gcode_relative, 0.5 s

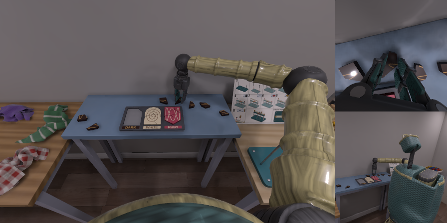R 765 -289 27, 0 0 -100, -70 -71 0, 29. Head -16 44. Camera 129 -24 567, 69 -20 -69, -28 -96 0

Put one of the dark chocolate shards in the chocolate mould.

G91 G1 X-1.5 Y15.4 Z40.2 A0.2 B0.0 C1.5 S24.8
